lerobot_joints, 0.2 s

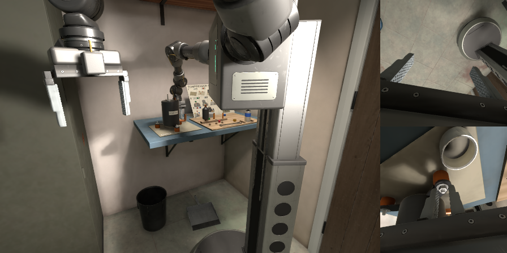R joints 108 47 139 84 46 40 40, 306 -600 54, -11 44 -89, -97 -23 1, 21. L joints 135 44 -126 133 -67 21 -53, 401 299 283, 0 0 -100, -73 -69 0, 110. Torso joints 796. Base. Camera 206 650 356, 2 -96 -28, -100 -1 -3
{"right_j1.pos": 108.5, "right_j2.pos": 46.7, "right_j3.pos": 139.0, "right_j4.pos": 84.3, "right_j5.pos": 45.5, "right_j6.pos": 39.9, "right_j7.pos": 40.1, "right_grip.pos": 19, "left_j1.pos": 135.2, "left_j2.pos": 43.8, "left_j3.pos": -125.6, "left_j4.pos": 133.2, "left_j5.pos": -67.1, "left_j6.pos": 21.5, "left_j7.pos": -53.0, "left_grip.pos": 100, "t1.pos": 796.3, "forward.pos": 0.0, "left.pos": 0.0, "turn_left.pos": 0.0}

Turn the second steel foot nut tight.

{"right_j1.pos": 105.1, "right_j2.pos": 42.4, "right_j3.pos": 137.5, "right_j4.pos": 82.8, "right_j5.pos": 47.3, "right_j6.pos": 41.2, "right_j7.pos": 31.5, "right_grip.pos": 19, "left_j1.pos": 135.3, "left_j2.pos": 43.8, "left_j3.pos": -125.5, "left_j4.pos": 133.3, "left_j5.pos": -67.1, "left_j6.pos": 21.5, "left_j7.pos": -52.9, "left_grip.pos": 100, "t1.pos": 796.2, "forward.pos": 0.0, "left.pos": 0.0, "turn_left.pos": 0.0}
